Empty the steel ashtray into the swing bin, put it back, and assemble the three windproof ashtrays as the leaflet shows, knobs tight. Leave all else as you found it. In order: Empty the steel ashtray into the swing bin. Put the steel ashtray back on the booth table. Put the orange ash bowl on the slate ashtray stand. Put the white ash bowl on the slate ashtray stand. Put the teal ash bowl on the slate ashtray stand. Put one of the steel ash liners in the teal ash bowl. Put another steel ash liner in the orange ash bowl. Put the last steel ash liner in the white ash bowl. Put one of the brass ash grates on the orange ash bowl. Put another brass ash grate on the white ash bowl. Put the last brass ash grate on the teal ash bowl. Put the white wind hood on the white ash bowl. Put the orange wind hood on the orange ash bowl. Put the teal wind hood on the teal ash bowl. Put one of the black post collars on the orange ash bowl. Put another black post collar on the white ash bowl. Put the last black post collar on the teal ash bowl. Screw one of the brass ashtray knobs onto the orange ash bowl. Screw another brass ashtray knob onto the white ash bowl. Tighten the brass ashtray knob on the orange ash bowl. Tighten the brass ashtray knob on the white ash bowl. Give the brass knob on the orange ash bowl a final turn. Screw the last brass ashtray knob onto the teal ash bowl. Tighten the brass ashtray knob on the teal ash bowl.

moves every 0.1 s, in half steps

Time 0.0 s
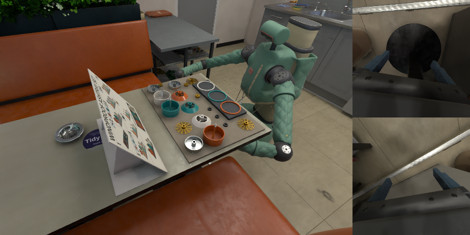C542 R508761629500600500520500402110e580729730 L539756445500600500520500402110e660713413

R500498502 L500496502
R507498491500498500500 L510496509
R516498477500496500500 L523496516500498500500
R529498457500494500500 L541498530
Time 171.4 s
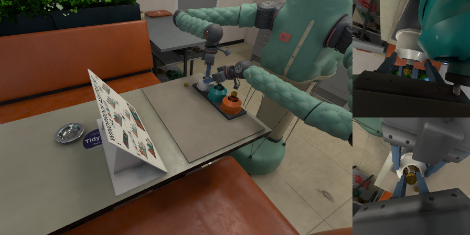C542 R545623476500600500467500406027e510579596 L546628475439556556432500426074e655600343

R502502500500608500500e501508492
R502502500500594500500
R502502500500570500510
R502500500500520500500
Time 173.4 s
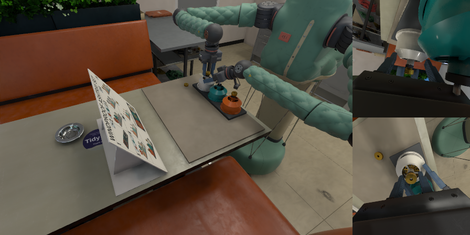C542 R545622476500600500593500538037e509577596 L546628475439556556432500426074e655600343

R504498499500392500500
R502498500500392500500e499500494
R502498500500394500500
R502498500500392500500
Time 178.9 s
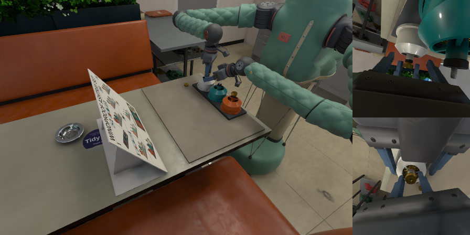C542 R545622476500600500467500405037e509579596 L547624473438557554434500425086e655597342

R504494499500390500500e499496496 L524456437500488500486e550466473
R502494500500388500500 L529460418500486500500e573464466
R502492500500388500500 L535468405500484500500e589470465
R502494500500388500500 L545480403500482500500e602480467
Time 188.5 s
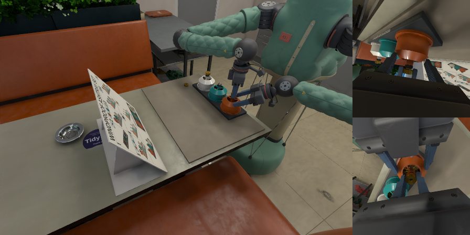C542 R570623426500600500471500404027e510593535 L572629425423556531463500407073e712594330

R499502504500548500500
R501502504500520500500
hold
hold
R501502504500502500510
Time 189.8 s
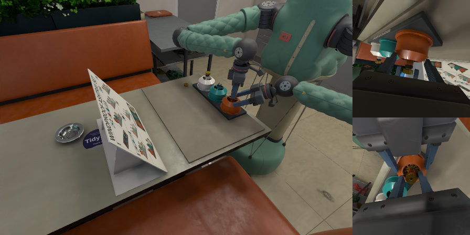C542 R569623427500600500482500402037e509590535 L572629425423556531463501407073e712594330

R500494502500394500500
R500494502500394500500
R500492502500394500500
R501494504500394498500
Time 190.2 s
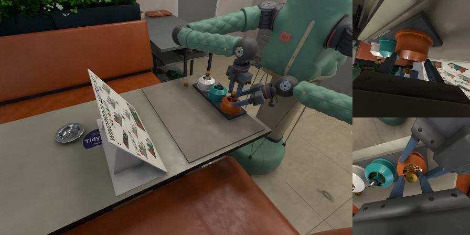C542 R569622426500600500555500416037e509587535 L572629425423556531463501407073e712594330

R501494504500392498500e498486500
R501494504500392500500
R500492502500392500500
R500494502500394500500
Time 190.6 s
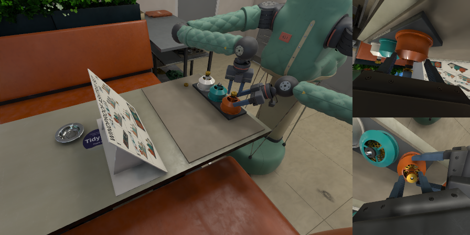C542 R570621427500600500597500478037e508584535 L572629425423556531463501407073e712594330

R500494502500408500500
R498492502500428500500 L497510505497500496513
R497486507500454500500 L497502505
R492478511500472500500 L497490505
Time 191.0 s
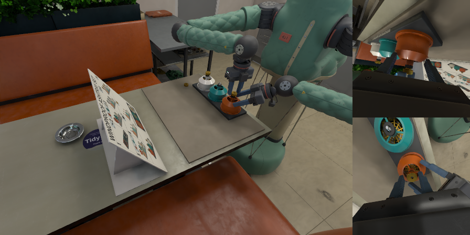C542 R569620427500600500595500530037e508582535 L572629425424557531463501407079e712594330

R483476521498478500500e492484526 L493476505500498498500
R473478533498476500500 L491462510500494500500
R461484545500470500500 L481456519498492500500
R454492552500466500500 L469456532498490500486
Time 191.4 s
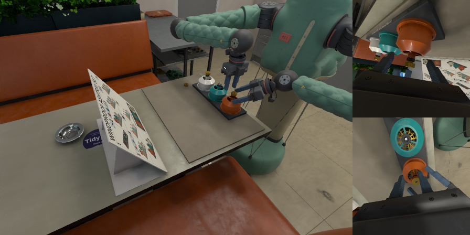C542 R564616433500600500588500547037e506579543 L570623427423557528466501406086e707593330

R448498553500462500500 L458460552500488500500
R446504554500462500507 L455470570500486500500e383524515
R448506553500462500500 L465490583500486500500
R450508555500462500500 L478508585500486500500
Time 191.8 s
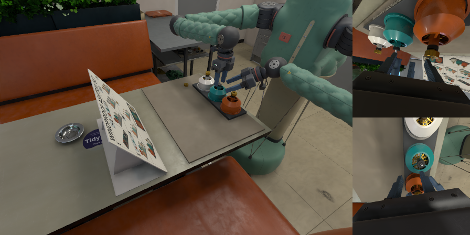C542 R553617443500600500572500569044e505579559 L561617440421558521475501403072e685597333

R452508553500462500500 L489526569500488500500
R450510553500462500500 L494538550498490500500
R452512551500462500500e503500566 L494542525498492500500
R452514551500462500500 L494536513500494500500
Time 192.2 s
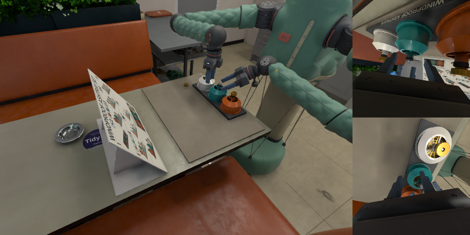C542 R543619454501600500551500586044e506579574 L559624450420558515482500402072e673608339

R452514551500462502500 L497528505
R452516551500462502500 L502522500
R454516550500462500500 L504516499e508506501
R452518551500462500500 L502516500e506504499
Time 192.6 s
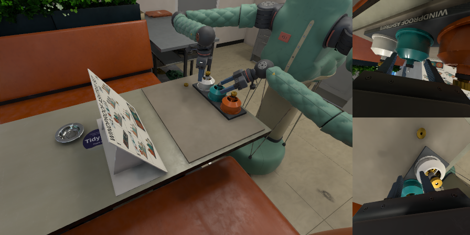C542 R533623465500600500526500597044e508580588 L559628451419557514484500401073e673612341

R450520551500460500500 Le502504500
R451522549500462500500
R453524546500462500500 L498514500
R455524546500462502500
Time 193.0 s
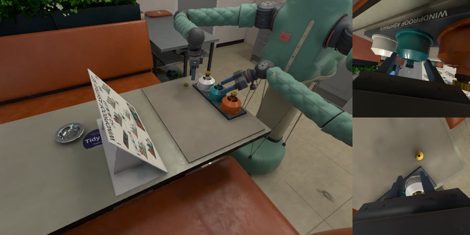C542 R524627474501600500502500600044e511580601 L559628451419556514483500401073e674612340

R462522539500468502500
R471520531500474500500
R481520519500480500500
R486518514500484500500
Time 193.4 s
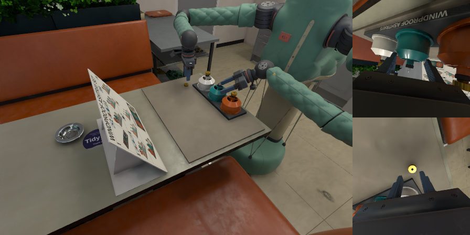C542 R516633483500600500478500598044e514581609 L559628451419556514483500401073e674612340

R495510507
hold
hold
hold
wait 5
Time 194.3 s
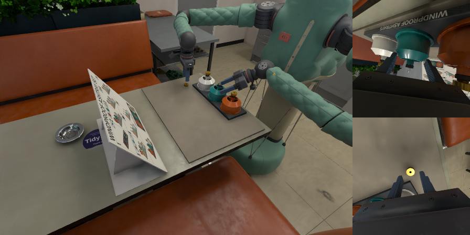C542 R515634484500600500475501597044e514582610 L559628451419556514483500401073e674612340

R503496495
hold
R503496495
hold
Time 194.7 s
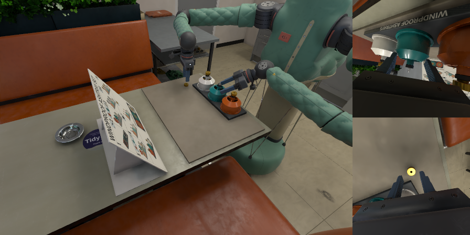C542 R515634483500600500475501597044e514582609 L559628451419556514483500401073e674612340

hold
R504526499e499508492
R506554499502498502500e498516490
R506558501
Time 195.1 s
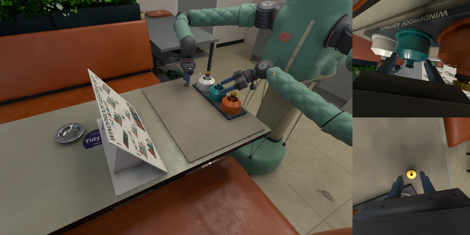C542 R515639483500600500474500597044e514583609 L559628451419556514483500401073e674612340

R504540499
R504520499
R504510499
hold
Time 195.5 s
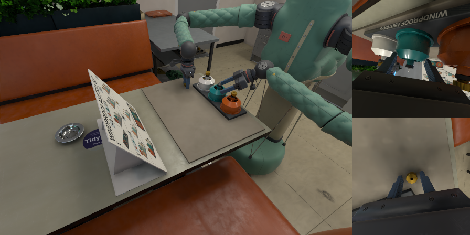C542 R516646483500600501474499597044e514585609 L559628451419556514483500401073e674612340

hold
R502496500500500500460
R502496500500500500460
R502498500500500500460
R502498500500500500467
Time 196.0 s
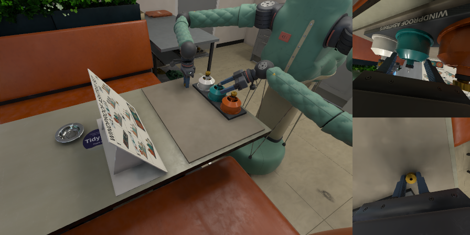C542 R516646483500600501474499597026e514585609 L559628451419556514483500401073e674612340

hold
hold
R502494500
R502480500
R504464499500496500500
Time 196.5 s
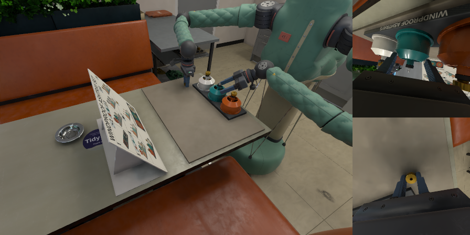C542 R516644483500600500474500597026e514585609 L559628451419556514483500401073e674612340

R511452494500484500500
R520446487500472500500
R533446476500464500500
R540450471500462500500
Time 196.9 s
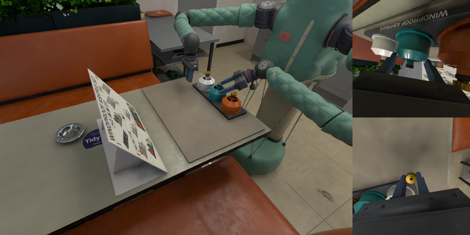C542 R520634480500600500455500589026e513582606 L559628451419556514483500401073e674612340

R545454466500462500500
R547458466500462500500e484486454
R549460466500462500500
R551462465500460500500
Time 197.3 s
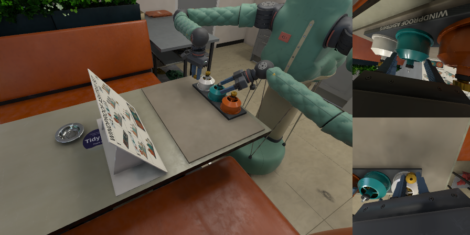C542 R529626473500600500433500574026e510579598 L559628451418556514483500401073e674612340

R551464465500462500500
R553464465500462498500
R551468465500462498500
R551468463500462500500
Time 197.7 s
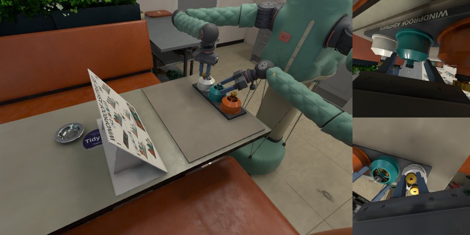C542 R538620466500600500417500555026e507577587 L559628451418556514483500401073e673612340

R553468463500462500500
R553470463500462500500e492488437
R553472463500462500500e494488436
R551472465500464500500e495490436
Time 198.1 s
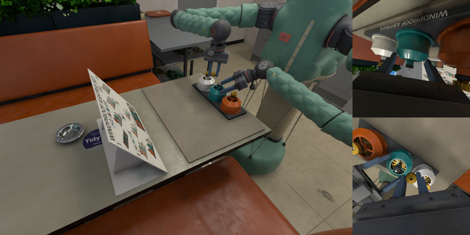C542 R548614458500600500405500530026e505574575 L559628451418556514483500401074e673612340

R546476470500468500500e495492448
R539482475500472500500
R527482481500480500500
R522486486500486498500
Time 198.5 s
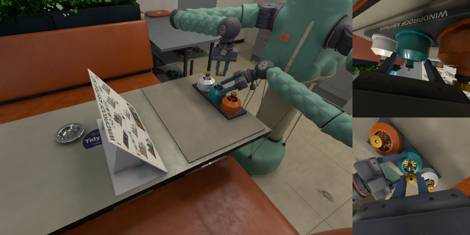C542 R557610452500600501400500510026e505572565 L559628451418556514483500401074e673613340

R513492494500492498500
hold
hold
R500498500
hold
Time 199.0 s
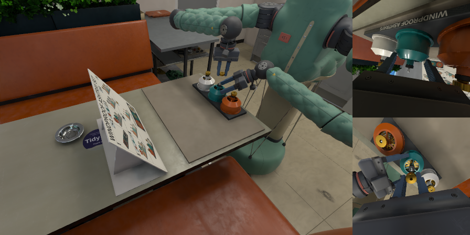C542 R557609451501600500400501507026e505572563 L559628451418556514483500401074e673612340

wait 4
R501498504
hold
hold
hold
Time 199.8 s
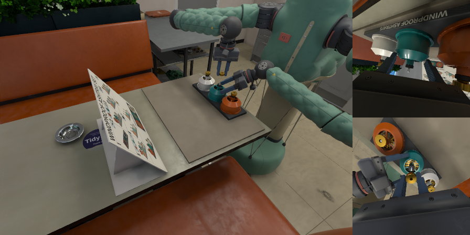C542 R557609451501600500400501507026e505572564 L559628451418556514483500401074e673612340

R500522502
R500542502
R500546502500500502500
R500534502
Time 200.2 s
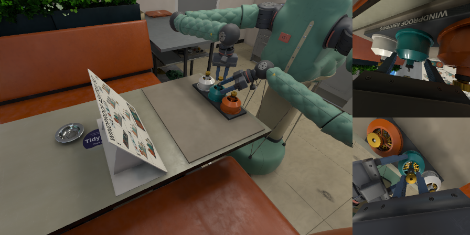C542 R557616451500600501400500507026e505576564 L559628451418556514483500401074e673612340

R502524502
R502516502
R502512502
R500512502
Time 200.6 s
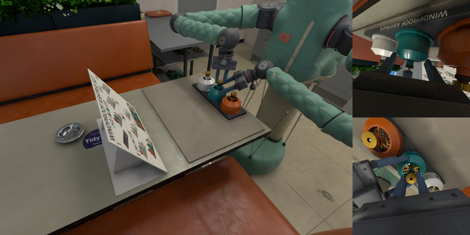C542 R557620451500600500400500507026e505578565 L559628451418556514483500401074e673612340

R500506502
hold
hold
R503500504500526500500
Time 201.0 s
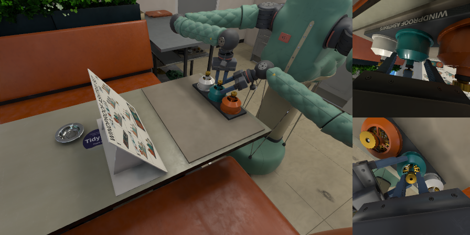C542 R557621451500600500400500509026e505579564 L559628451418556514483500401074e673612340

R503500504500558500500
R500502502500586500500e500508502
R500502502498606500500
R501502504498616500500
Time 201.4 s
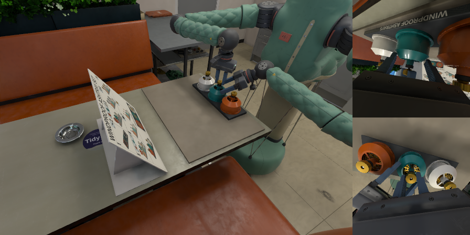C542 R557621451500600500425500566026e505579565 L559628451418556514483500401074e674612341

R501502504500620500500e502510498
R500502502500618500500
R501502504500616500500
R501502504500620500500
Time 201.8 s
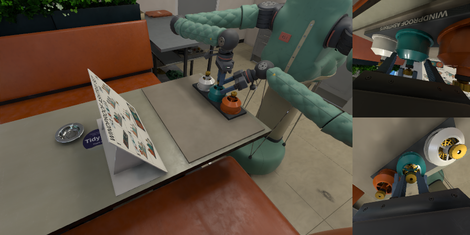C542 R557621451500600500488500599026e505581565 L559628451418556514483500401074e673612341

R501502504500616500500e502510498
R501502504500618500500
R501502504500616500500
R501502504500616500500
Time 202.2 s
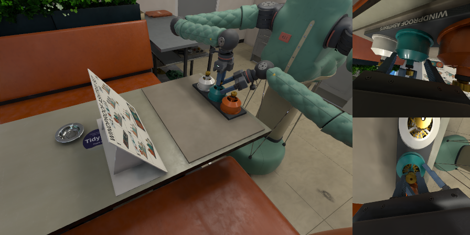C542 R557621451500600500572500569026e506583565 L559628451418556514483500401074e673612341

R501502504500618500500e503510495
R501502504500618500500
R501502504500618500500
R501502504500618500500
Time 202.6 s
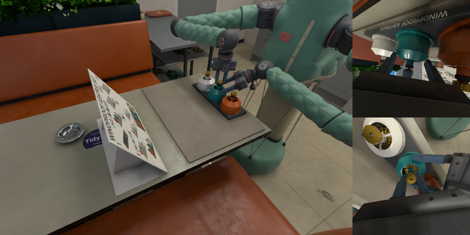C542 R557622451500600500600500492026e506584565 L559628451418556514483500401074e674612341

R501502504500616500500e502508498
R503502504500618500500
R503502504500616500500
R503502504500618500500
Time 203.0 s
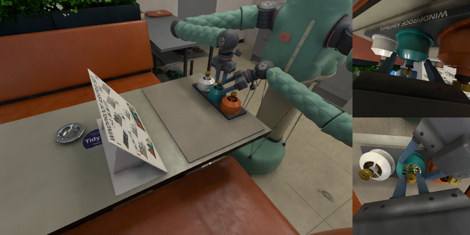C542 R557622451499600500561500421026e506586564 L559628451419556514483500401074e674612341

R501502504500616500500
R503502504500616500500e502512498
R503502504500618500500
R503502504500616500500
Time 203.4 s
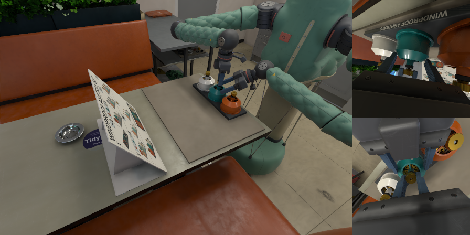C542 R557622451500600500484499401026e506588564 L559628451419556514483500401074e674612340

R503502504500614500500e502516500
R503502504500600500500
R502502502500572500511
R502504502502518500500
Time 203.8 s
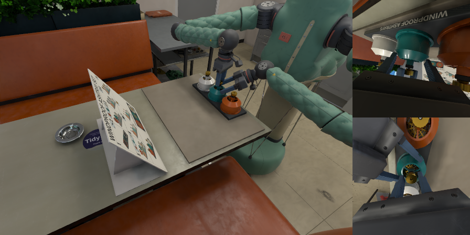C542 R557622451500600500430500428037e507590564 L559628451419556514483500401074e674612340

R500504502500462500500
R500500502500420500500e498492502
R502498502500398500500
R502496502500390500500
